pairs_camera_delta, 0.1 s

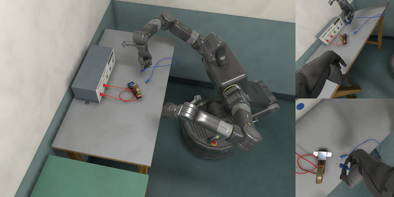R -24 -162 1494, 9 99 14, 13 -15 98, 2, tips 18 34 106, 18 57 108, 6 45 62, -10 43 56, -22 42 51. L 125 91 1300, 6 51 86, 74 55 -38, 12, tips 15 -28 124, 15 -66 126, 6 -44 74, -10 -40 66, -21 -39 60. Base. Camera 2056, 1 -58 -82

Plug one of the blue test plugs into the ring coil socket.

R: position x=-7 y=+0 z=-3 rotation rx=-2.4 ry=+8.5 rz=+1.3 grip=-2 thumb thumb_x=+1 thumb_y=+20 thumb_z=-12 index index_x=+5 index_y=-19 index_z=-13 middle middle_x=+0 middle_y=+0 middle_z=+0 ring ring_x=+0 ring_y=+0 ring_z=+0 little little_x=+0 little_y=+0 little_z=+0 | L: position x=+0 y=+0 z=+0 grip=-1 thumb thumb_x=+0 thumb_y=+0 thumb_z=+0 index index_x=+0 index_y=+0 index_z=+0 middle middle_x=+0 middle_y=+0 middle_z=+0 ring ring_x=+0 ring_y=+0 ring_z=+0 little little_x=+0 little_y=-1 little_z=-1 | base forward=+0 left=+0 turn_left=+0.0
